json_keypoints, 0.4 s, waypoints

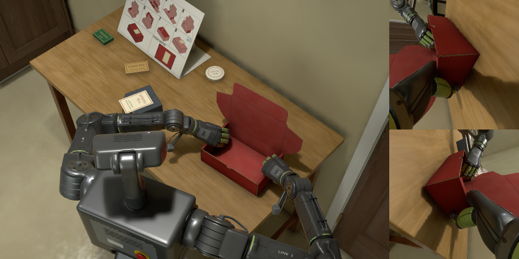R 456 -280 33, 55 -2 -83, 24 96 14, 4, tips 15 45 120, 21 63 123, 4 65 124, -12 67 120, -27 70 109. L 522 -37 29, 68 -16 -72, 23 97 0, 7, tips 15 -41 123, 21 -65 124, 4 -62 124, -13 -64 121, -27 -67 109. Base. Camera -481 -414 1497, 54 26 -80, 41 -91 -1
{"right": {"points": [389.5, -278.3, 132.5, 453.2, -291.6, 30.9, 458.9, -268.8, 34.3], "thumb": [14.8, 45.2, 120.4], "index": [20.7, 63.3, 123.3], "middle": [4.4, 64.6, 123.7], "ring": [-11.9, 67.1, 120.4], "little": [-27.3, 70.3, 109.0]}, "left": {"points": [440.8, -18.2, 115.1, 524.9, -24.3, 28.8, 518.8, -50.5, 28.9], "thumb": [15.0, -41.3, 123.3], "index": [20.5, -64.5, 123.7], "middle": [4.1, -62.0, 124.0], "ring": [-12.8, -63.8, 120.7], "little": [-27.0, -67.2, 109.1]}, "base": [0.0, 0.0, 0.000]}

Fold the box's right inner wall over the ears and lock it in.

{"right": {"points": [389.3, -270.7, 131.1, 455.6, -285.7, 31.8, 460.5, -266.5, 34.1], "thumb": [20.7, 73.0, 105.1], "index": [20.0, 56.0, 121.2], "middle": [4.5, 54.1, 120.2], "ring": [-11.9, 63.1, 119.5], "little": [-27.3, 67.9, 109.0]}, "left": {"points": [439.9, -19.2, 106.4, 524.4, -28.6, 21.1, 519.8, -48.1, 21.1], "thumb": [15.7, -50.0, 119.9], "index": [21.0, -64.8, 123.5], "middle": [4.2, -59.1, 123.1], "ring": [-12.9, -63.9, 120.6], "little": [-27.0, -67.0, 109.1]}, "base": [0.0, 0.1, 0.000]}
